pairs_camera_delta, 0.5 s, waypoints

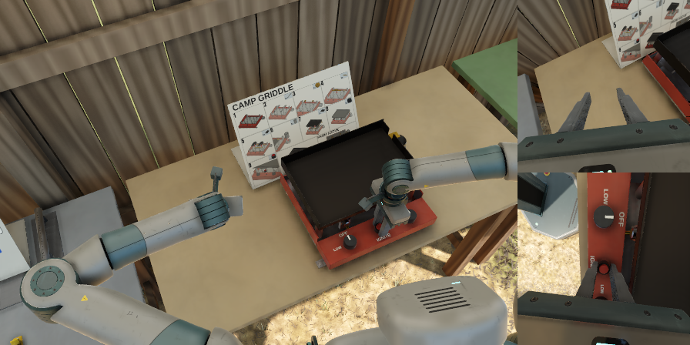R 353 159 1291, 5 57 82, -30 -77 56, 27. L -103 85 1228, 1 0 100, 100 -7 -1, 59. Base. Camera 1239, -5 -57 -82

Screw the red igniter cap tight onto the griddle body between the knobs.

R: position x=-3 y=+0 z=+1 rotation rx=+3.5 ry=+40.7 rz=+58.9 grip=-4 | L: position x=+0 y=+0 z=+0 | base forward=+0 left=+0 turn_left=+0.0
